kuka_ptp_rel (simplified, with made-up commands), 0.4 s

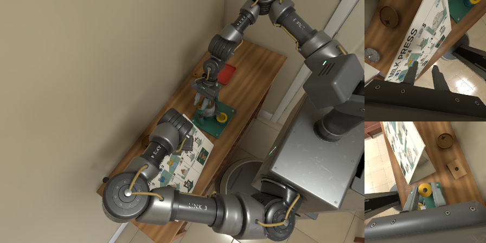R joints 106 24 -114 114 -39 3 -82, 486 -34 1082, 6 49 -87, 99 -12 0, 31. L joints 119 30 -111 128 -70 16 -57, 425 200 1131, 0 0 -100, -89 -45 0, 35. Torso joints 840. Base. Camera 191 359 1993, 32 -28 -91, -82 -56 -11

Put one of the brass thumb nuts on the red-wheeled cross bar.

R: PTP_REL {A1 -0.36, A2 -0.08, A3 0.03, A4 -0.45, A5 -0.03, A6 0.07, A7 -0.34}
R: GRIP(23.2)
L: PTP_REL {A1 -0.10, A2 -0.04, A3 -0.08, A4 -0.34, A5 -0.01, A6 0.04, A7 -0.31}
